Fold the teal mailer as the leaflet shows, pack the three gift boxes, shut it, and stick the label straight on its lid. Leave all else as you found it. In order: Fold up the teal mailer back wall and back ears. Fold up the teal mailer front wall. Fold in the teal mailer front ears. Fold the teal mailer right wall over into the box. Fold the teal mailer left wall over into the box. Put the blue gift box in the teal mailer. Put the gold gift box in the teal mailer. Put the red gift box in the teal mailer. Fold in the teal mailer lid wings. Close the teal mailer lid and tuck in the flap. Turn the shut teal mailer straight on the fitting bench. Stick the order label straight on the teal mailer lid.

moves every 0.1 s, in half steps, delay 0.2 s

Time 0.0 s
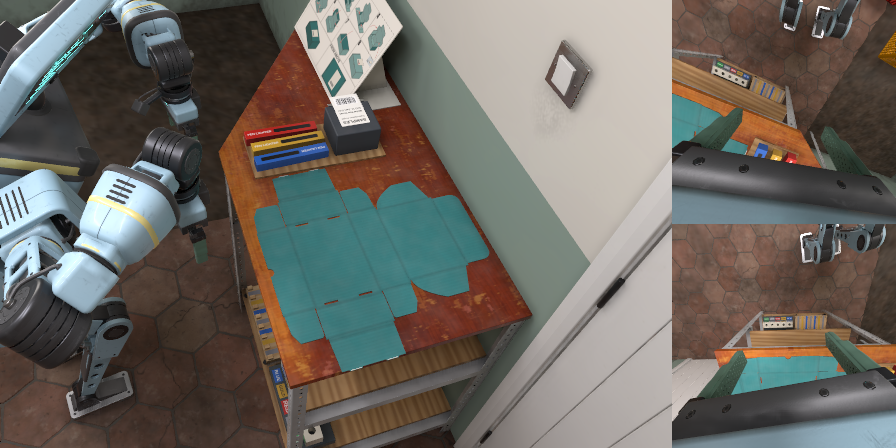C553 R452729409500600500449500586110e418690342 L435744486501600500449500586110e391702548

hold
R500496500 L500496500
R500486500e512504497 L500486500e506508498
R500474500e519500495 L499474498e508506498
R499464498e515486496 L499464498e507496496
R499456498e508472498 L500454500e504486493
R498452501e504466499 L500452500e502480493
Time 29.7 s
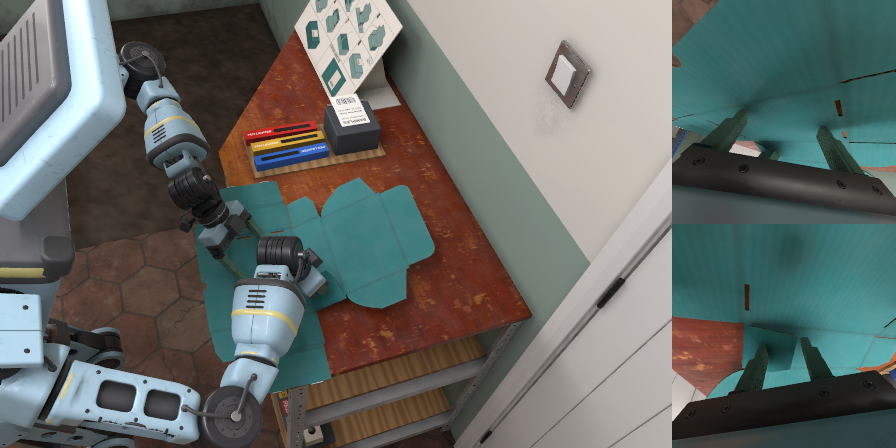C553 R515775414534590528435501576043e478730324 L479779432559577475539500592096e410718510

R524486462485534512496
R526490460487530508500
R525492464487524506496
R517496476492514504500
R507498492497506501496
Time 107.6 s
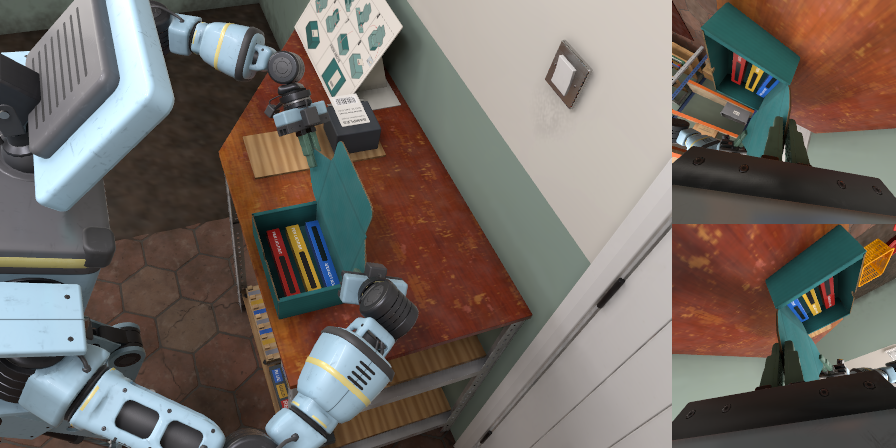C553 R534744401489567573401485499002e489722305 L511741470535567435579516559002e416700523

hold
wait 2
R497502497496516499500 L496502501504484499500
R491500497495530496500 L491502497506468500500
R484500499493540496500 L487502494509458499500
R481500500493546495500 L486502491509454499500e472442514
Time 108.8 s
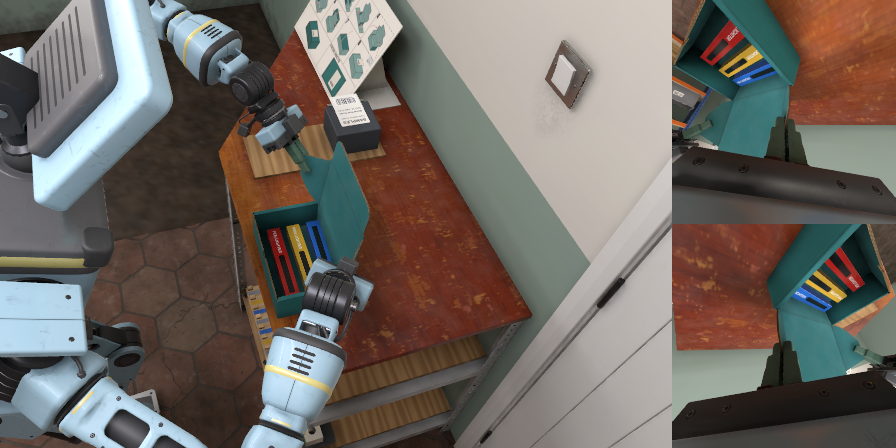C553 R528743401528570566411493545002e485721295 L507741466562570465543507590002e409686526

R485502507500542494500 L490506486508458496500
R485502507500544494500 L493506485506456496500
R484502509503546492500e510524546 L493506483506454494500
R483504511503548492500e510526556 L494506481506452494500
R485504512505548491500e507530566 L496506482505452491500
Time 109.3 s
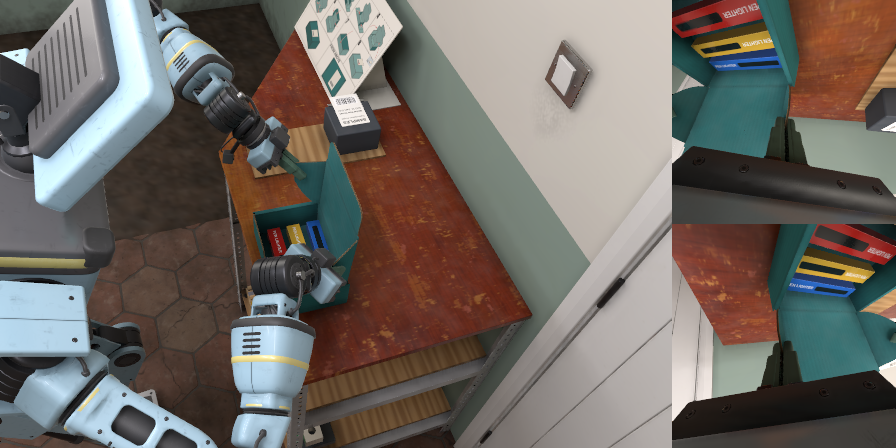C553 R523744403556567548435500576002e487726303 L504741462575566496505501600002e415693523

R487504513507548492500e505532572 L498508482503452491500
R485506512510544489500 L495508484505456487500
R482508509512540485500 L493510485504462482500
R480514504517528476500 L486516487507472473500e543532456
R475520498521516465500 L479522488511484462500
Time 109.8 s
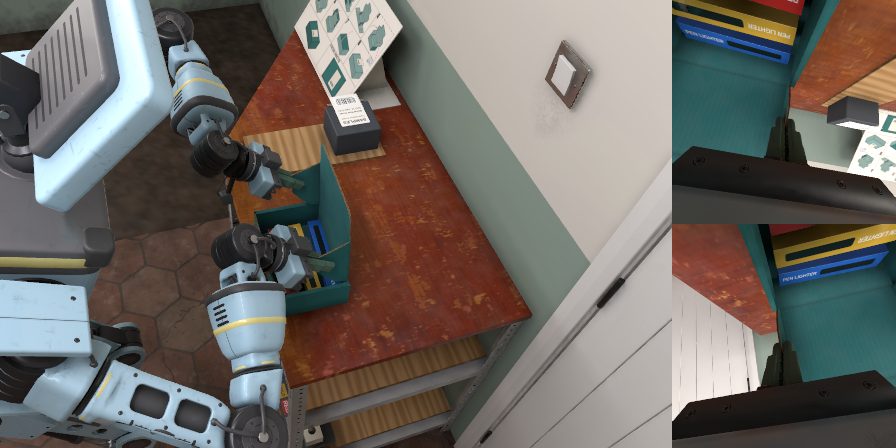C553 R519745406578558524469502595002e488733318 L503743457577558527467500594002e429698513

R475526492521506458500e473536480 L474528489515494457500
R476528490518500460500e474530472 L475530492517500457500
R481530489516494459500e475526468 L478534497518504460500
R482532490515490457500e475524468 L479536499521508458500e494562487
R484532490512490460500e478520473 L483534500521508463500e481568493
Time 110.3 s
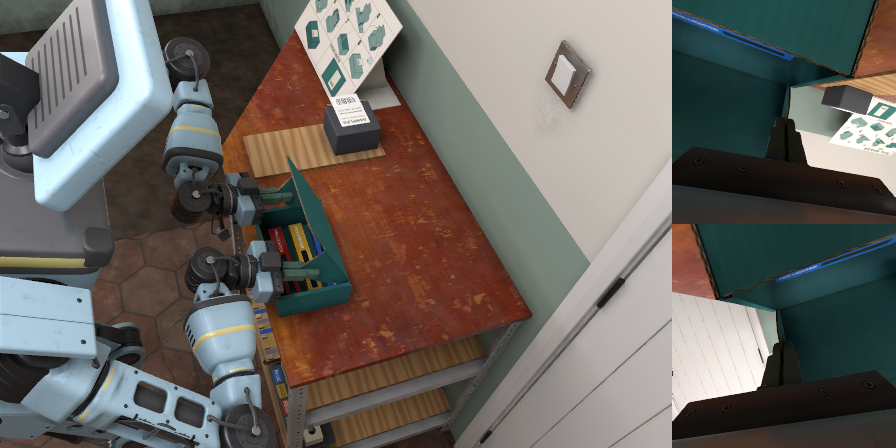C553 R513751405595522523477497597002e482742320 L497749454590522539459505591002e436709505

R488528492509492467500e483514481 L487530502519508470500e478560497
R491518495507494479500 L493520502513504481500e484538499
R496508499504496493500
hold
hold
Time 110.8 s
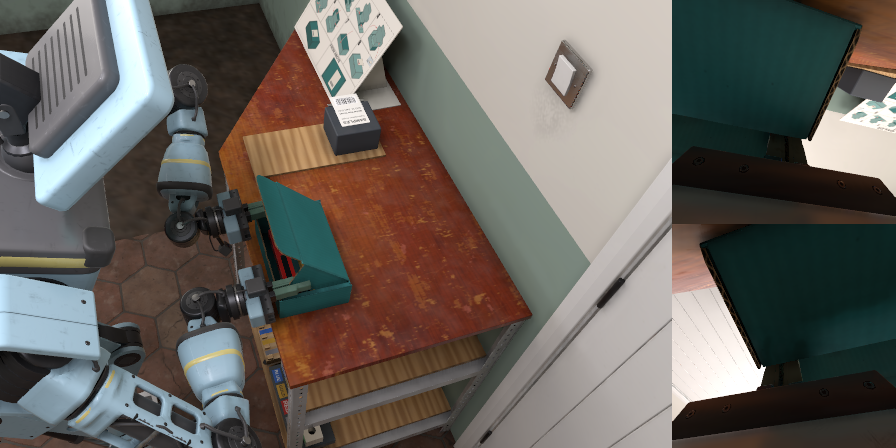C553 R510757403595491530470500596002e477747315 L493755453594491533467502594002e432724502

L503502503502498501518
hold
hold
hold
L498500499
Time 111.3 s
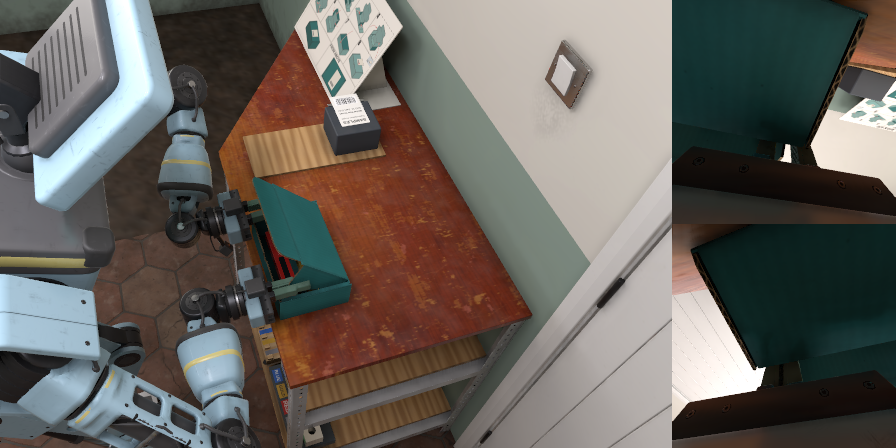C553 R510757403595491530469499595002e477747314 L493755454594491534466501594020e432724502

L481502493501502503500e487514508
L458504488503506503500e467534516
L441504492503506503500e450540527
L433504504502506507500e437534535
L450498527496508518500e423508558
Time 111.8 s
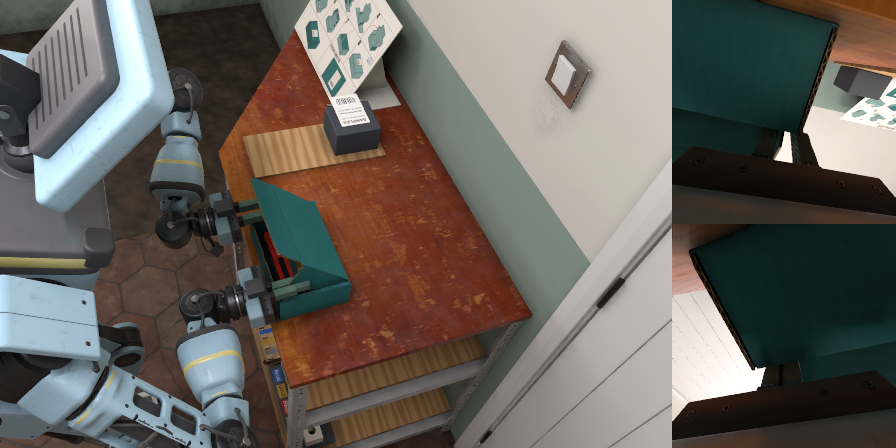C553 R510757403595491531469499595002e477747314 L485756452595493531469499595020e426730505

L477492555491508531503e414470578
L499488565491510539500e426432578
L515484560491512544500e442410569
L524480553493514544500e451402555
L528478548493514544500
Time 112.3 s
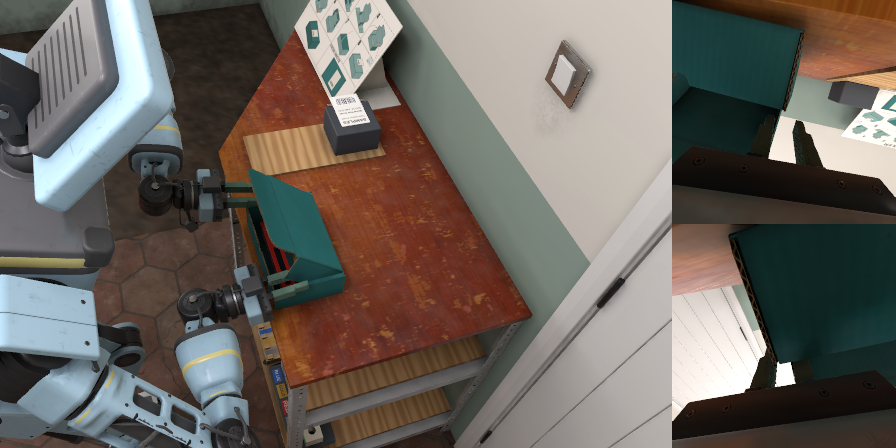C553 R509758405594491533466499594035e477747315 L482754461596522517483497599026e409719522

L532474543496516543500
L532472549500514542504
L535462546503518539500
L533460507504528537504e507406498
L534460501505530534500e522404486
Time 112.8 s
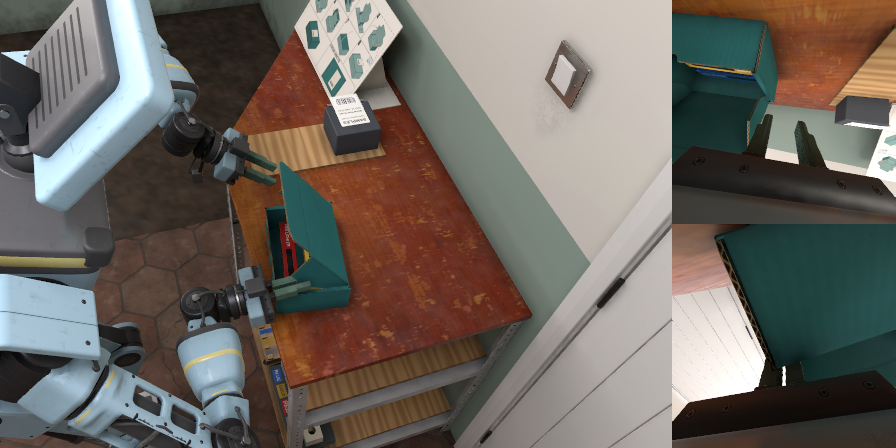C553 R510758403595491530470499595002e477747314 L490747469581558498505496600032e400696530

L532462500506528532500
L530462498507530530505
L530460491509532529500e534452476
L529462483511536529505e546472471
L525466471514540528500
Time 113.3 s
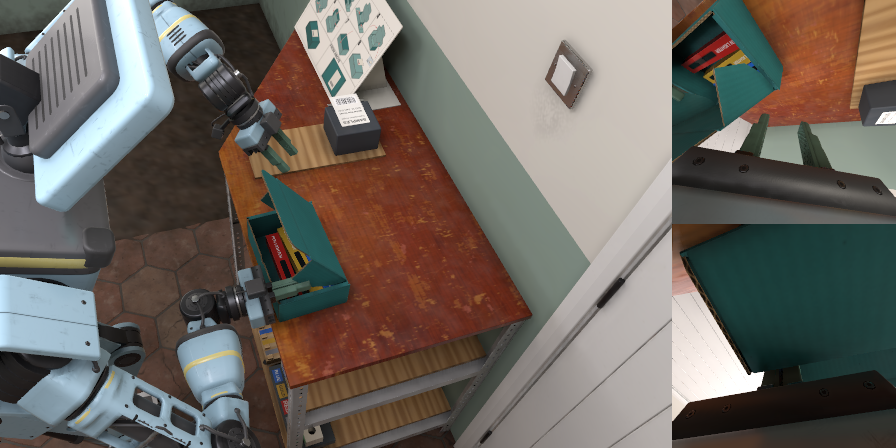C553 R510758403595491531469499595001e477747314 L498736468559579483534495594041e407675525

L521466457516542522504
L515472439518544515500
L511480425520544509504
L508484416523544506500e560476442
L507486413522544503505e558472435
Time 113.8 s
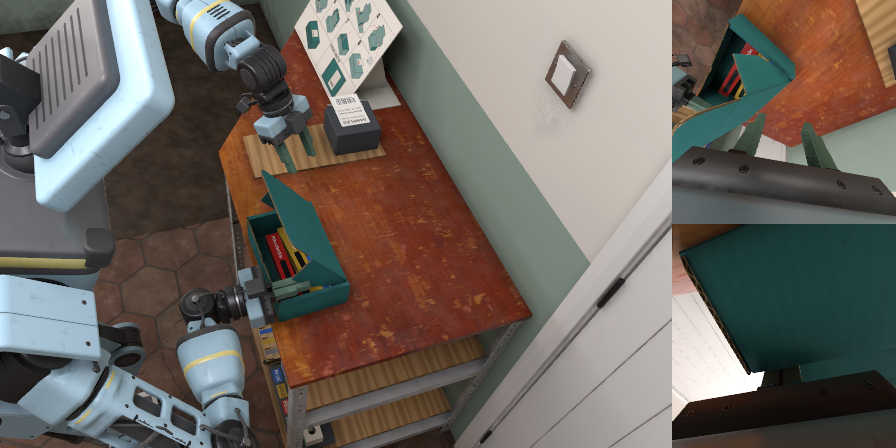C553 R510758403595491530469499595001e477747314 L503728457537590478565491576054e420670516

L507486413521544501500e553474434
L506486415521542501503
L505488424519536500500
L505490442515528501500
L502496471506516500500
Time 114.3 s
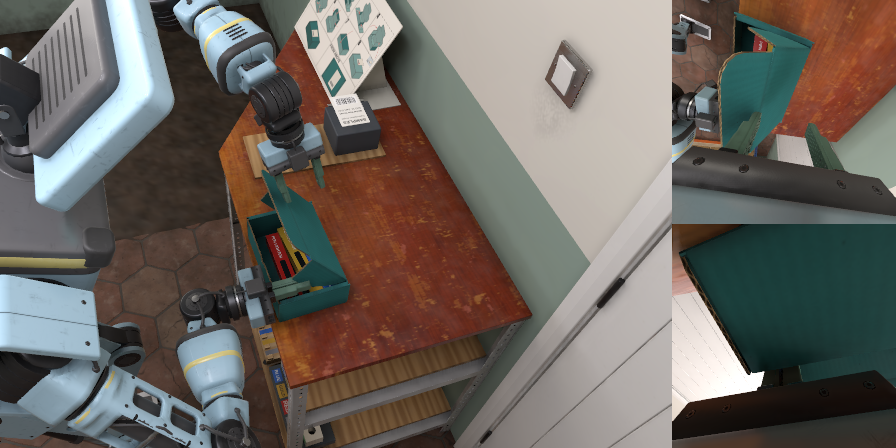C553 R510758403595491530469499595001e477747314 L505724433527595485589481541062e435664499

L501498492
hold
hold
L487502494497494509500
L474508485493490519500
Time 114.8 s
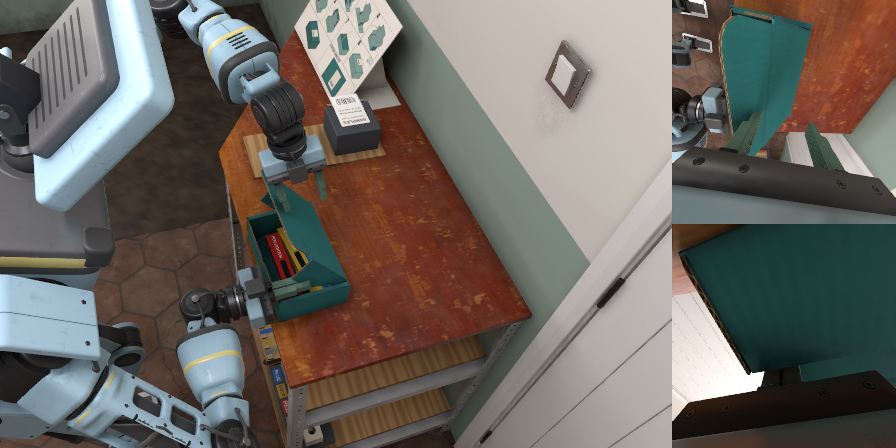C553 R510758403595491530469499595001e477747314 L505723428526596487593479531062e440664492

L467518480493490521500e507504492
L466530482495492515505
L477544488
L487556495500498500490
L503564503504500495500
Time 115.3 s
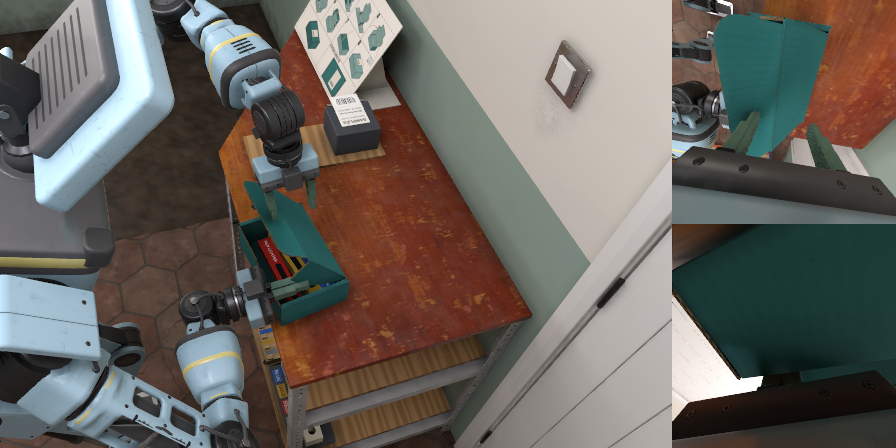C553 R509758403594489532468497595002e477747314 L498728424514598483592493538066e441666491

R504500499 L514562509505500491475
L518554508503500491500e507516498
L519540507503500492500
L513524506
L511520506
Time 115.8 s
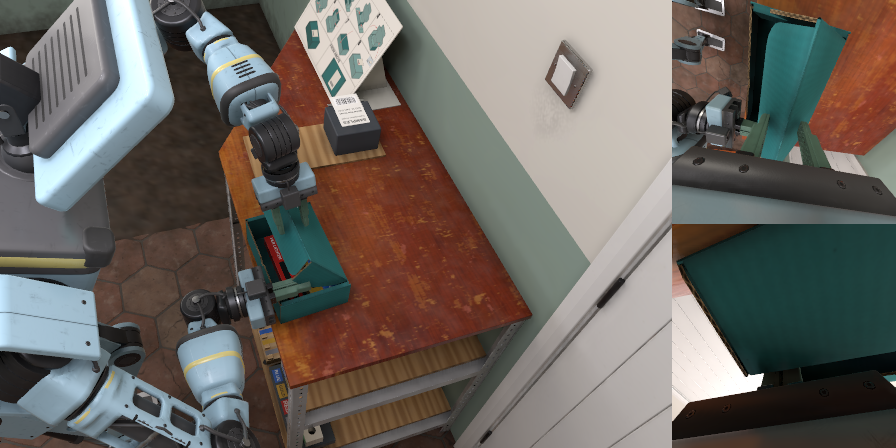C553 R511758403595491530470499595002e477747314 L500739425519597485592488538040e443670492

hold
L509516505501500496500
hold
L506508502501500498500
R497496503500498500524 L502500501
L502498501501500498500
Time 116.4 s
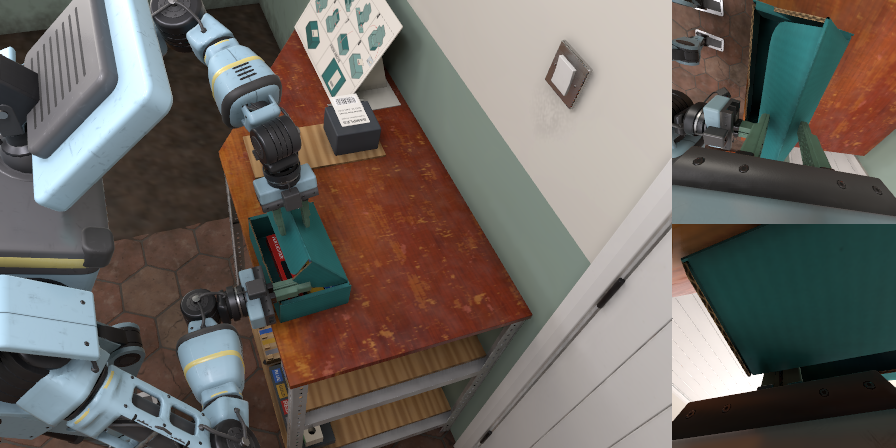C553 R511758403595491530470499595001e477747314 L501740425519597486592488538040e443670491

hold
R498502499
hold
hold
hold
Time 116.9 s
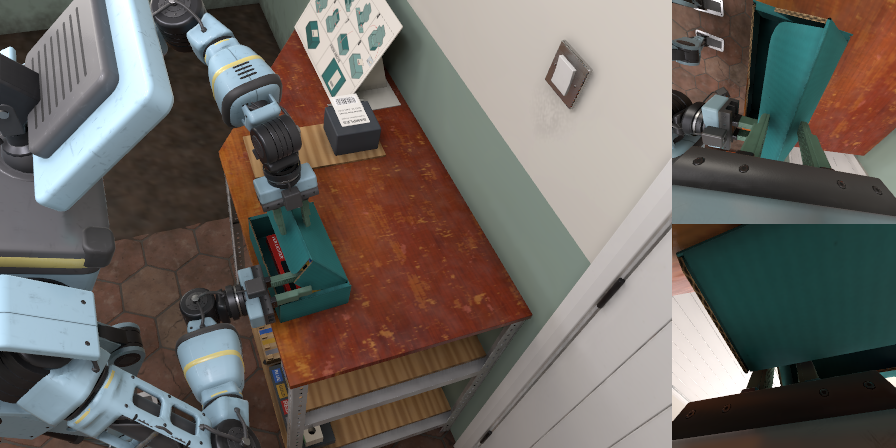C553 R510758403595491530469499595025e477747314 L501739425519597486592488538040e443670491

hold
R496500499
R477502492 L504506501
R455504484 L508512501501500496500
R436504476 L510516501
R435502467501498503500e482512479 L506518502501502496500
R466502450497492508500e496482446 L500520500503502491500
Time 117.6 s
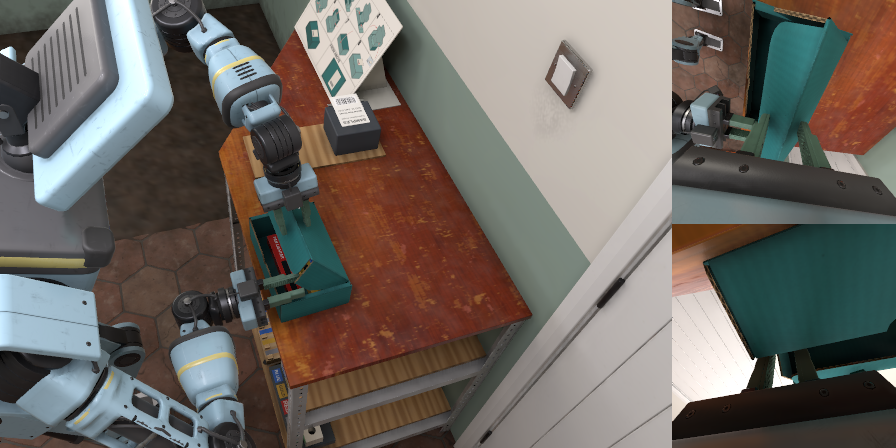C553 R503758401595491531469499595025e474750312 L502740425520597486591486538040e443670491

R507498437493486514500e506450409 L492522497508500484500
R532496439487484525500e511428402 L489522496509500480500
R540496452483486532500e512422417 L489520496507500481500
R541494474481492538500e516428446 L492512497504502489500
R542496489479496542500e521436471 L496508499
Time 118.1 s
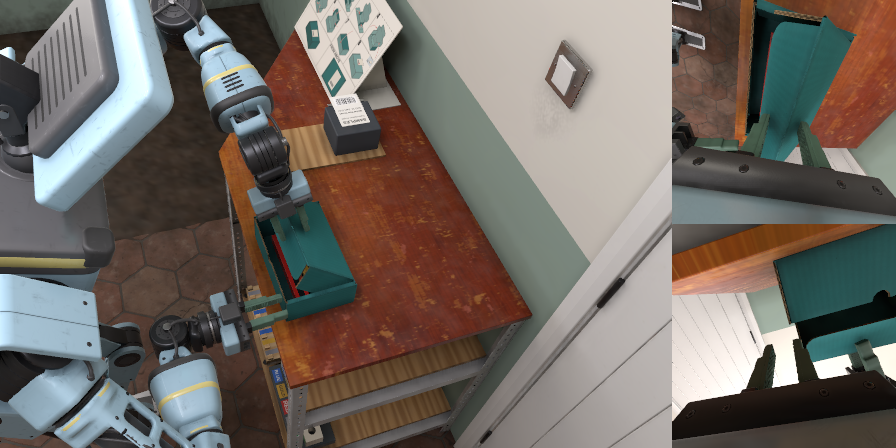C553 R499758388592505539461500592025e474741296 L500744425531595491590475537040e443669491

R542496495479496542500e525438483
R541498493479496542500e525438490 L500504500500500500500
R539498492479498543500e523440493
R537496492479498543500e522442499 L502502501
R532496494481498538500e520450505
